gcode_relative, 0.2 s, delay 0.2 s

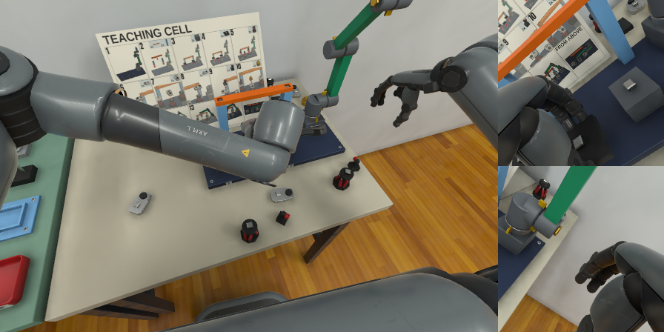R 499 -457 131, 0 0 -100, 100 9 0, 64, tips 17 6 124, 27 87 125, 6 87 125, -13 40 66. L 480 -116 70, 0 1 -100, -99 -13 0, 47, tips 15 -13 123, 26 -77 124, 6 -78 124, -13 -42 57. Base. Head -11 54. Camera 122 -14 524, 57 -12 -81, -20 -98 0

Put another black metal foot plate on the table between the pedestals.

T1 G91 G1 X0.0 Y0.0 Z0.0 A0.0 B0.0 C0.0 S63.9
T2 G91 G1 X4.6 Y4.4 Z0.7 A0.0 B0.0 C0.0 S32.8
